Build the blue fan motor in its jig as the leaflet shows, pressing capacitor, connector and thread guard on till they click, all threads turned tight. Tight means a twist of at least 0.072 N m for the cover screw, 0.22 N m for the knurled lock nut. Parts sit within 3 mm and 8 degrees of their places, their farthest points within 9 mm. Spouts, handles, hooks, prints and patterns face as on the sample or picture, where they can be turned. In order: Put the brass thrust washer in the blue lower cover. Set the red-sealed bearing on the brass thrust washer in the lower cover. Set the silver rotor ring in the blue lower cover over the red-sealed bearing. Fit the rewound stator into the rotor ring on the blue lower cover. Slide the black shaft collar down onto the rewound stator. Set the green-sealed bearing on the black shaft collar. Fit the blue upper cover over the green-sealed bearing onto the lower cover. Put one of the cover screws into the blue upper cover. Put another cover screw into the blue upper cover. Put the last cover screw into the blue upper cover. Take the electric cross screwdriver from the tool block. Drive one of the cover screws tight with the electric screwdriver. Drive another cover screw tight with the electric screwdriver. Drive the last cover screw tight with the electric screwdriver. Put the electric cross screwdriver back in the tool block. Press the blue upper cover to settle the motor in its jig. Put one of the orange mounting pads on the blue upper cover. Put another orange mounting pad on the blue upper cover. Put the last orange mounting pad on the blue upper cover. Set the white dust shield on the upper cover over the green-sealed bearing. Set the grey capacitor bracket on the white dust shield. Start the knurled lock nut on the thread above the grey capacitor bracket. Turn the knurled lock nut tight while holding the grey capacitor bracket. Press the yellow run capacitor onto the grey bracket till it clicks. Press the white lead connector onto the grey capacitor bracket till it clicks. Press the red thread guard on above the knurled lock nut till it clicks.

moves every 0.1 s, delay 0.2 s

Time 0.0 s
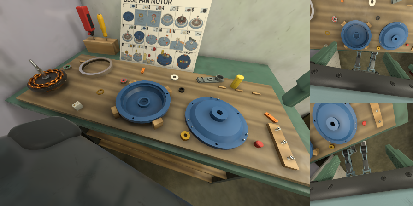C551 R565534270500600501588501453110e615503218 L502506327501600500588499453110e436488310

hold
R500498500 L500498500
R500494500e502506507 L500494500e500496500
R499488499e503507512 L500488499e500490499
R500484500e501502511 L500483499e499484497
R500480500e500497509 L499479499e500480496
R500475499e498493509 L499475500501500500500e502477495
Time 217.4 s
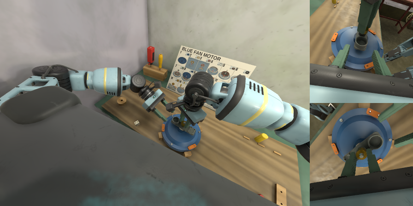C551 R535613313499600500475500597026e597562268 L522616322571546447440500420054e412568331

R502500500500532499500 L507504495
L502501498
R502500500500502499500
hold
hold
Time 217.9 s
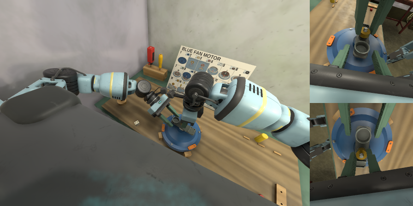C551 R535613313499600500533500595026e597563267 L526619319571547447440500420054e415570332

L500501500500500500475
hold
hold
hold
hold
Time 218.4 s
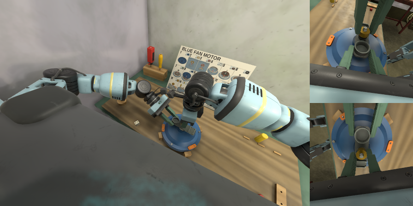C551 R535614313500600500533500594025e597564268 L526619319571547447440500420034e415570332

hold
R502501500500500499510 L501500501500500500495
R502500500500496500500
R501499500500478500500 L501500501
R500499500500459500500
R500499500500450500500e500490502
R500499501500448500500
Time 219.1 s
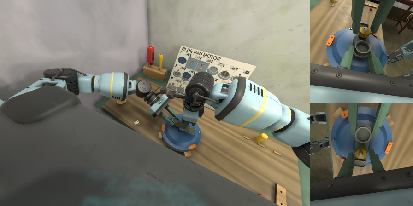C551 R536613313500600500511500599035e597562268 L526619319571547447440499420033e415570332

R500499500500449500500
R500500500500449501500 L501500501
R500500500500449501500
R501500500500449501500
R500500500500448500500
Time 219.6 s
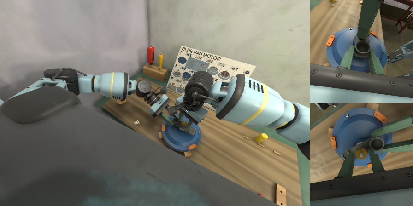C551 R536613313500600500424500565035e597559268 L526619319570547447440500420033e415570332

R500500500501448500500
R500500500500449501500
R501500500500449501500
R500500501500448501500
R500500501500448500500
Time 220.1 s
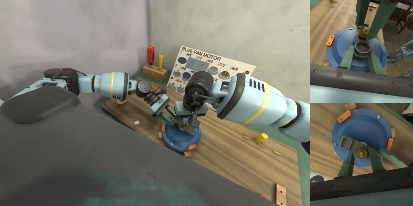C551 R536613313500600500404500473035e597557268 L526619319570547447440500420033e415570332

R500500500500449500500
R500500500500449501500
R501500500500448501500
R501500500500449501500
R500500500500449501500
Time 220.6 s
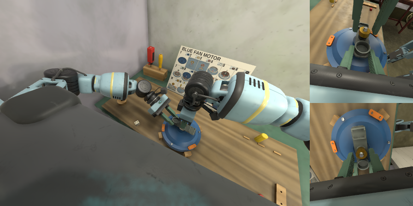C551 R536613313500600500470500405035e597555269 L526619319570547447440500420033e415570332

R500500500500448500500
R500501500500448500500
R500501500500449501500
R501500501500449501500
R501499501500449500500e500493500
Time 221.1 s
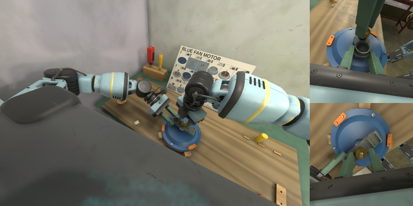C551 R536613313500600500563500422035e597554269 L526619319570547447440500420033e415570332

R500500500500448500500
R499500500500449501500
R500502500500449501500
R501501500500449500500
R501501500500448500500
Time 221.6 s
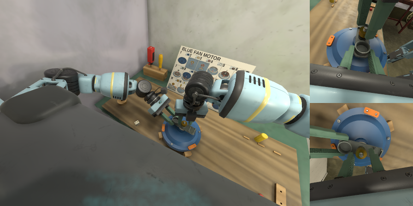C551 R536613313500600500600500508035e597552269 L526619319571547447440500420033e416570332

R500501500500452501500
R500501500500471501500
R500501500500490500500
hold
R500500501500500500485
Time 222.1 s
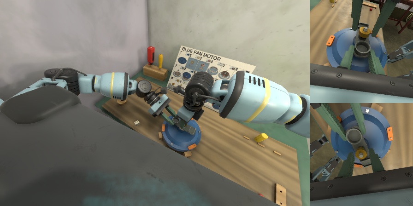C551 R536614313500600500567501574035e597552269 L526619319571547446440500420033e415570332

hold
hold
hold
R501500500500504500500
R501500500500522500492
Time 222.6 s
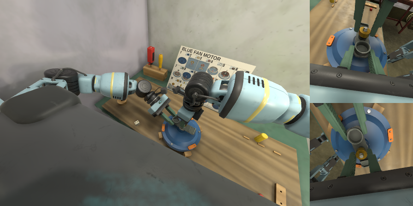C551 R536614313500600499567501575027e597552269 L526619319571547447440500420033e415570332

R501500500500541499500
R501500500500550499500
R501500500500552499500
R501500500500552499500
R501500500500552498500
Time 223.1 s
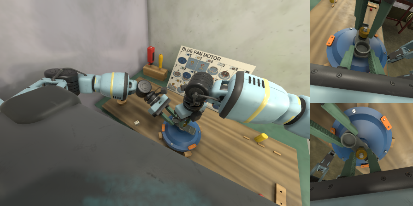C551 R536614313499600499597501522027e598553269 L526619319571547447440500420033e416570332

R501500500500551498500
R501500500500552499500
R501500500500552499500
R501500500499551499500e499498501
R501499500499552499500
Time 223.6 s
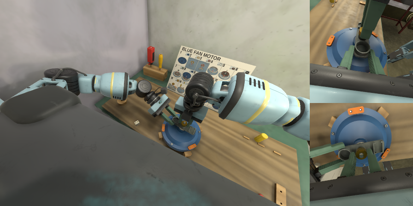C551 R536614313499600500579501438027e598554269 L526619319571547447440500420033e416570332

R501499500499552499500
R501499500499551499500
R501499500500552499500
R501499500500552499500
R501499500500551499500
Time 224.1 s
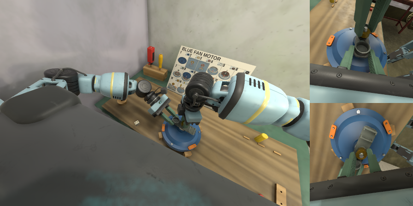C551 R536614313499600500483500402027e598555269 L526619319571547447440499420033e416570332

R501499500500552499500
R501499500500552499500
R501499500500552499500
R501499500500552499500
R501499500500552499500
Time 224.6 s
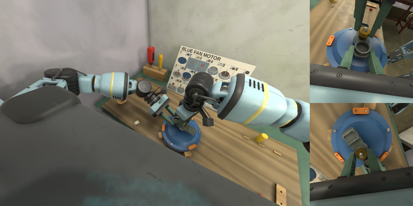C551 R536614313499600500408499460027e597557268 L526619319570547447440499420033e416570332

R501499500500551499500
R501499500499551499500
R501500500499552499500
R501500500499551498500
R501500500499552498500
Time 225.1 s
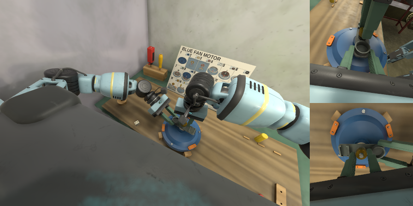C551 R536614313499600500411499546027e598559268 L526619319571547447440499420033e416570332

R500500500499552499500
R500500500499551499500
R500500500499552499500
R500500500500548499500
R500499500500529500500
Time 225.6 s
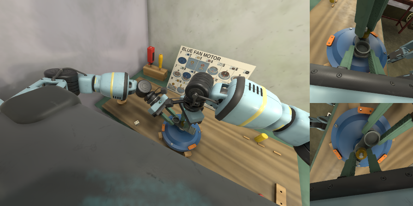C551 R536614313500600500489500599027e597562268 L526619319570547447440500420033e415570332

R500499500500511500500
hold
hold
hold
hold
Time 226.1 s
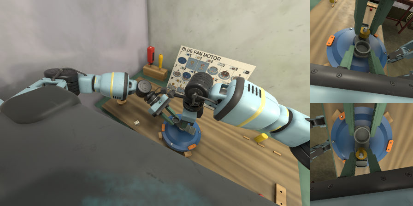C551 R536614313500600500535500594027e596564268 L526619319570547447440499420033e415570332

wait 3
R500498500500499500510
R500498500500499500508
R500499500500500500500
hold
R501501500500489500500
R501500500500468500500
R500498500500453501500
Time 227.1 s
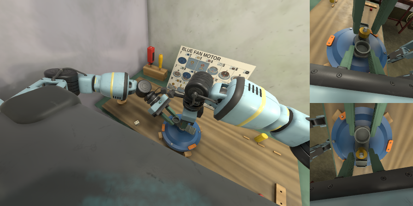C551 R536614313500600500534500594035e596564268 L526619319571547447440500420033e415570332

R500498500500449501500
R501499501501448500500
R500500500500449500500
R500500500500449501500
R500500500500449501500
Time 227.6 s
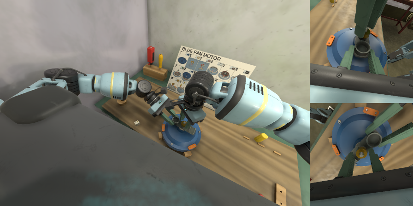C551 R536613313500600500446500584035e597560268 L526619319571547447440500420033e415570332

R501500500500448500500
R500500501500447500500
R500500501500448501500
R500500500500449501500
R500500500500449501500
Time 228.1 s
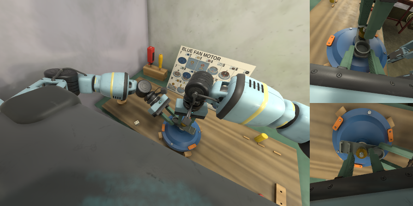C551 R536613313500600500401501512035e597558269 L526619319571547447440500420033e415570332

R500500500500449501500
R500500500501448501500
R501500500501448500500e501492501
R501500500500448500500
R500500500500448501500
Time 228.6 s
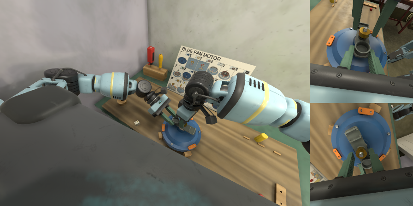C551 R536613313500600500442500418035e597555269 L526619319571547447440500420033e415570332

R500500500500448501500
R500500500500449500500
R500500500500449500500
R500500501500449500500
R501500501500448501500
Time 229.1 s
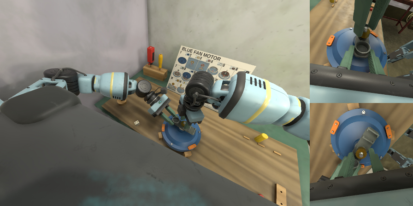C551 R536613313500600500536500407035e597553269 L526619319571547447440500420033e415570332

R500500500500448501500
R500500500500449500500
R500500500500449500500
R500500500500448501500
R501501500500448501500
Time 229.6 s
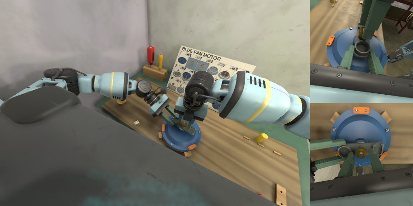C551 R536613313500600500595500469035e597553269 L526619319571547447440500420033e415570332

R501502500500449500500
R500502500500449500500
R500501500500461500500
R500500500500481500500
hold
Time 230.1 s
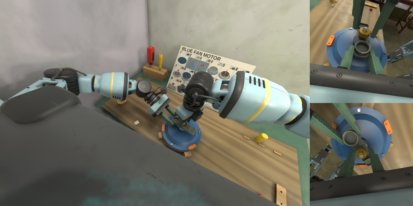C551 R536614313500600500574500568035e597552269 L526619319571547447440500420033e415570332

hold
R500500501500500500485
hold
hold
hold
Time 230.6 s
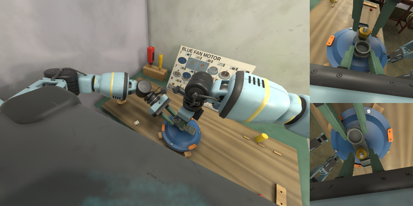C551 R536614313500600500567500575027e597552269 L526619319571547447440500420033e415570332

R501500500500512500500
R501500500500533500494
R501500500500547500500
R501500500500551499500
R500500500500551499500e499498500
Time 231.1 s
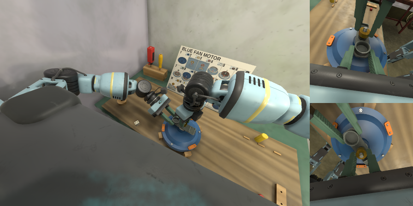C551 R536614313500600500587501549025e597552269 L526619319571547447440500420033e415570332

R500500500500552499500
R500500500500551499500
R500500500500552499500
R500500500500552499500
R500500500499551499500
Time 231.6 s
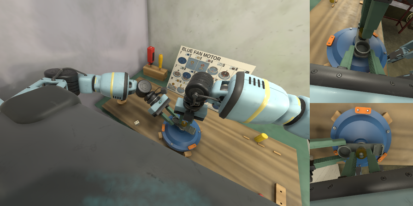C551 R536614313500600500584500446025e597553269 L526619319571547447440500420033e415570332

R500500500499552500500
R500500500500552500500
R500500500500552499500
R500500500500552499500
R500500500500552499500
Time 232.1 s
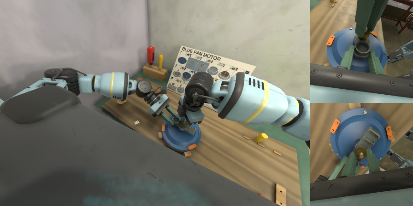C551 R536614313500600500502500400025e597555269 L526619319571547447440500420033e415570332

R500500500500552500500
R500500500500552500500
R500500500500551499500
R500500500500551499500
R500500500500552499500
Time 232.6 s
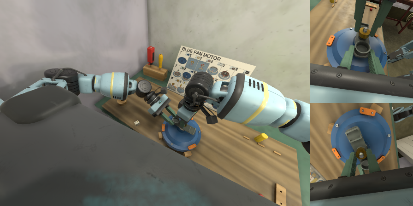C551 R536614313499600499424499435025e597557269 L526619319571547447440500420033e415570332

R500500500500552499500
R500500500500552499500
R500500500500551499500
R500500500500551499500
R500500500499552499500
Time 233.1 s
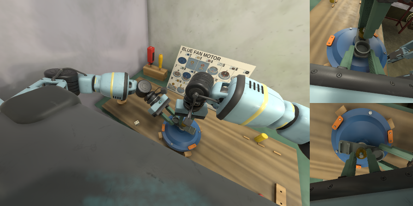C551 R536614313499600500407499537025e597560268 L526619319571547447440500420033e415570332

R500500500499552499500
R500500500499552499500
R500500500499551499500
R500500500500551499500
R500500500500552499500
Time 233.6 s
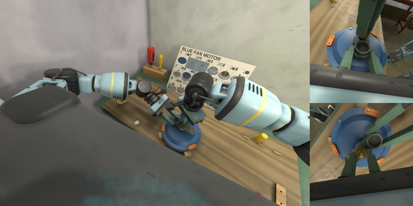C551 R536614313500600500470500595025e597562268 L526619319571547447440500420033e415570332

R500500500500540500500e500502500
R500500500500519500500
hold
hold
hold
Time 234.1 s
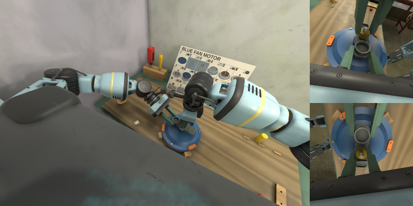C551 R536614313500600500535500594025e596564268 L526619319571547447440500420033e415570332

hold
R500501500
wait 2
R500501500500500500510
hold
R501501500
hold
R500500500500488500500 L501500500500500500500
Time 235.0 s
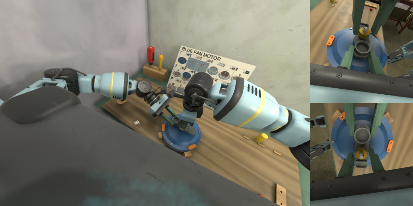C551 R536614313500600500535500594035e596564268 L526619319571547447440500420033e415570332

R500499500500467500500 L501500500500502500500
R500498500500453501500
R500499499500450501500 L500500500500501500500
R500499500501448501500
R500499500501449500500
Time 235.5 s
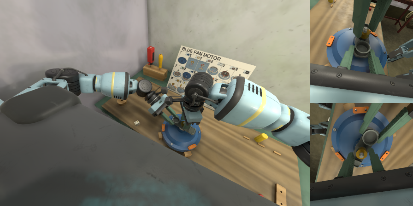C551 R536614313500600499483501599035e596563268 L526619319569547445438500421033e416571332

R500500500500448500500
R500500500500448500500
R500499500500449501500
R500500500500448501500
R500501500500449500500
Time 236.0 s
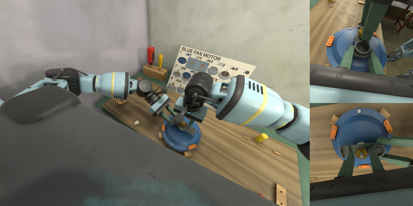C551 R536614313500600500409500541035e597560268 L526619319569547445438500421033e416571332

R500500500500449500500
R500499500500448501500
R500500500500448501500
R500500500500449501500
R500500500500449500500
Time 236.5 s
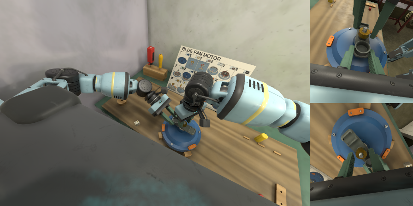C551 R536614313500600500422500438035e597557268 L526619319569547445438500421033e416571332

R500500500501448500500
R500500500500448501500
R500500500500449501500
R500500500500448501500
R500500500500448500500
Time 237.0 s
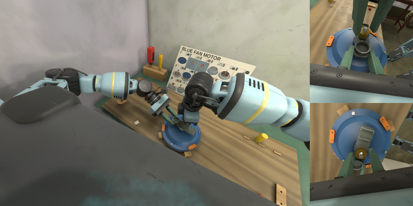C551 R536614313500600500498500400035e597555269 L526619319569547445438500421033e416571332

R500500500500448500500
R500500500500449500500
R500500500500449501500
R500500500500449501500
R500500500500448500500
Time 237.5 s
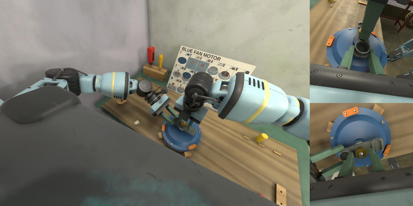C551 R536614313500600500582500443035e597554269 L526619319569547445438500421033e416571332

R500500500500448500500
R500501500500448501500
R500501500500449501500e500495500
R500501500500448500500
R500501500500460500500
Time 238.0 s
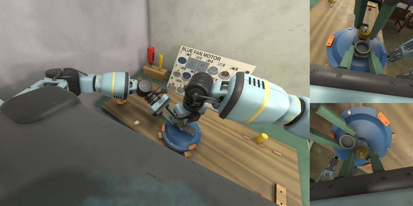C551 R536614313500600500589500545035e597552269 L526619319569547445438500421033e416571332

R500501500500481500500 L500500500
hold
hold
R500500500500500500485
hold
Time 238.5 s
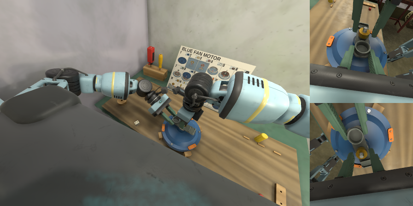C551 R536614313500600500567500574035e597552269 L526619319569547445438500422033e416571332

hold
hold
R500500500500512500500
R500500500500533500492
R500500500500547500500
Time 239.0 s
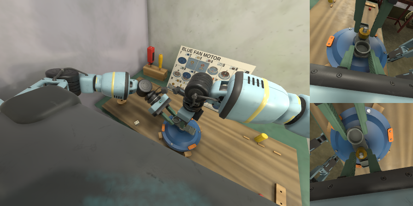C551 R536614313500600500569500573027e597552269 L526619319569547445438500422033e416571332

R500500500500551499500
R500500500500551499500
R500500500500551499500
R500500500500552499500
R500500500500552498500
